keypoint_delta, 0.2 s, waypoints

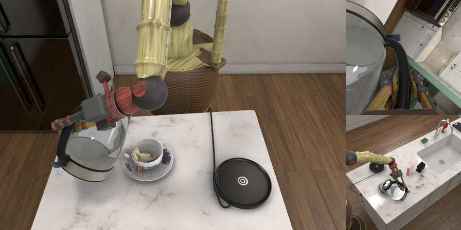R -294 536 489, -87 49 7, -43 -68 -60, 17. Camera 788, 0 71 71, 100 0 0

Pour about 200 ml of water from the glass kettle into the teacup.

R509492480498492507510516529
